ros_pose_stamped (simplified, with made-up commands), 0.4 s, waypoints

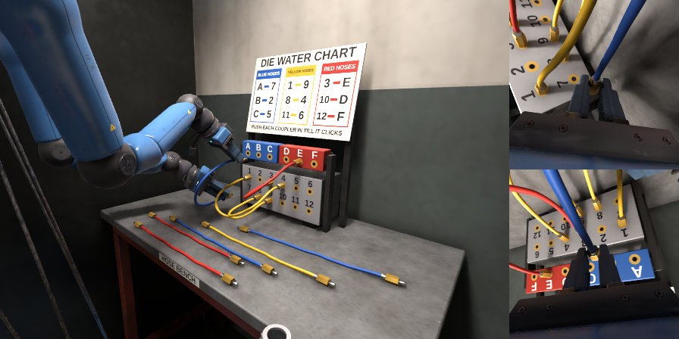R 588 18 222, 71 -3 -70, 3 100 -1, 18. L 596 114 67, 71 -44 -55, -29 53 -80, 18. Base. Camera 82 -714 384, 60 77 -22, 79 -62 1
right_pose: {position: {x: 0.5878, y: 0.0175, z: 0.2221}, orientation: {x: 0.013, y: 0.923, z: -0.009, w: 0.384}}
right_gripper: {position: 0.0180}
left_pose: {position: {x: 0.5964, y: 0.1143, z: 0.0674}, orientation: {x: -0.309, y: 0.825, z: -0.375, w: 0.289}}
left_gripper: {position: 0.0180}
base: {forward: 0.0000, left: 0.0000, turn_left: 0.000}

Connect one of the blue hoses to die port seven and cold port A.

right_pose: {position: {x: 0.6225, y: 0.0765, z: 0.2249}, orientation: {x: -0.072, y: 0.919, z: 0.030, w: 0.387}}
right_gripper: {position: 0.0000}
left_pose: {position: {x: 0.6233, y: 0.0861, z: 0.0655}, orientation: {x: -0.220, y: 0.817, z: -0.453, w: 0.281}}
left_gripper: {position: 0.0000}
base: {forward: 0.0001, left: 0.0000, turn_left: 0.000}
